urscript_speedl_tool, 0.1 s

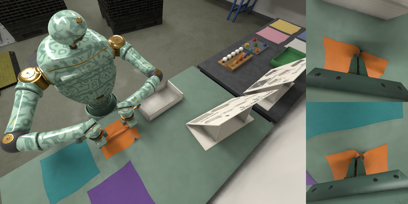R -283 802 263, 0 100 0, -61 0 80, 4. L -135 804 373, 0 100 0, 61 0 -79, 3. Base. Camera 818, 0 82 57, 100 0 0

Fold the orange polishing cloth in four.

speedl(in_tool([0.002, 0.000, -0.006, 0.00, 0.00, 0.00]), a=5) # right
rq_move(240) # right
speedl(in_tool([0.000, 0.000, -0.005, 0.00, 0.00, 0.00]), a=5) # left
rq_move(255) # left
set_base([0.000, 0.000, 0.00])
